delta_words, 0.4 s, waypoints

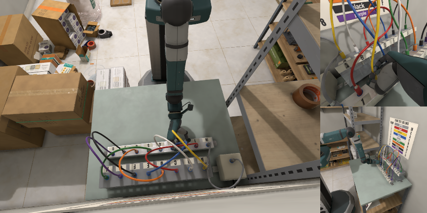R 90 781 174, 59 51 -62, -72 -2 -70, 0, tips 20 36 105, 20 53 107, 7 44 63. Base. Camera 827, -3 90 44, 100 3 0

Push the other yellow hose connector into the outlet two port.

R right 2 away 1 tipaway 1 open 5t498495502i498509501m500499509 B500500500
